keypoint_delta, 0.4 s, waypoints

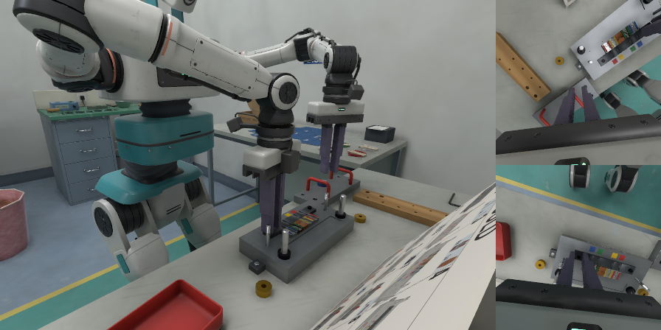R 50 285 470, 0 100 1, 61 -1 79, 18. L 213 225 647, 0 100 0, -96 0 -27, 18. Base. Camera 344, 0 32 95, 100 -1 0

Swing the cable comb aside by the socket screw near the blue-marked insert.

R500500500508501518494501482 L500500500
